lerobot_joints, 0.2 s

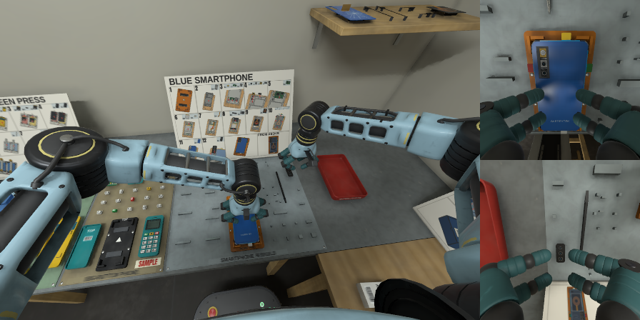R joints 92 51 -109 91 91 -73 -50, 507 -266 76, 0 0 -100, -1 100 0, 20, tips 19 -18 110, 19 18 109, -19 18 109, -19 -19 110. L joints 88 5 -112 97 -95 68 2, 359 -54 39, 0 0 -100, -2 -100 0, 38, tips 18 27 111, 19 -27 112, -19 -27 111, -19 26 111. Torso joints 687. Base. Head -8 50. Camera 130 -12 600, 64 -8 -77, -13 -99 0
{"right_j1.pos": 91.7, "right_j2.pos": 50.5, "right_j3.pos": -108.7, "right_j4.pos": 90.9, "right_j5.pos": 90.9, "right_j6.pos": -72.5, "right_j7.pos": -50.5, "right_grip.pos": 18, "right_thumb_x.pos": 18.7, "right_thumb_y.pos": -17.9, "right_thumb_z.pos": 109.7, "right_index_x.pos": 18.6, "right_index_y.pos": 17.8, "right_index_z.pos": 109.5, "right_middle_x.pos": -18.6, "right_middle_y.pos": 18.3, "right_middle_z.pos": 109.1, "right_ring_x.pos": -18.6, "right_ring_y.pos": -18.6, "right_ring_z.pos": 109.6, "left_j1.pos": 88.1, "left_j2.pos": 4.5, "left_j3.pos": -111.5, "left_j4.pos": 96.6, "left_j5.pos": -94.8, "left_j6.pos": 68.4, "left_j7.pos": 2.4, "left_grip.pos": 34, "left_thumb_x.pos": 18.5, "left_thumb_y.pos": 26.7, "left_thumb_z.pos": 111.0, "left_index_x.pos": 18.6, "left_index_y.pos": -27.1, "left_index_z.pos": 111.5, "left_middle_x.pos": -18.6, "left_middle_y.pos": -26.6, "left_middle_z.pos": 111.4, "left_ring_x.pos": -18.6, "left_ring_y.pos": 25.7, "left_ring_z.pos": 110.7, "t1.pos": 687.0, "forward.pos": 0.0, "left.pos": 0.0, "turn_left.pos": 0.0, "pan.pos": -7.5, "tilt.pos": 50.0}

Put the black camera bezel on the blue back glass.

{"right_j1.pos": 91.5, "right_j2.pos": 50.4, "right_j3.pos": -108.8, "right_j4.pos": 90.7, "right_j5.pos": 90.9, "right_j6.pos": -72.4, "right_j7.pos": -50.6, "right_grip.pos": 18, "right_thumb_x.pos": 18.6, "right_thumb_y.pos": -18.0, "right_thumb_z.pos": 109.6, "right_index_x.pos": 18.6, "right_index_y.pos": 17.9, "right_index_z.pos": 109.4, "right_middle_x.pos": -18.6, "right_middle_y.pos": 18.3, "right_middle_z.pos": 109.0, "right_ring_x.pos": -18.6, "right_ring_y.pos": -18.7, "right_ring_z.pos": 109.5, "left_j1.pos": 88.1, "left_j2.pos": 4.5, "left_j3.pos": -111.4, "left_j4.pos": 96.3, "left_j5.pos": -94.5, "left_j6.pos": 68.6, "left_j7.pos": 2.0, "left_grip.pos": 30, "left_thumb_x.pos": 18.5, "left_thumb_y.pos": 25.6, "left_thumb_z.pos": 109.9, "left_index_x.pos": 18.6, "left_index_y.pos": -25.3, "left_index_z.pos": 110.3, "left_middle_x.pos": -18.6, "left_middle_y.pos": -25.4, "left_middle_z.pos": 110.2, "left_ring_x.pos": -18.6, "left_ring_y.pos": 25.4, "left_ring_z.pos": 110.4, "t1.pos": 687.3, "forward.pos": 0.0, "left.pos": 0.0, "turn_left.pos": 0.0, "pan.pos": -7.5, "tilt.pos": 49.9}
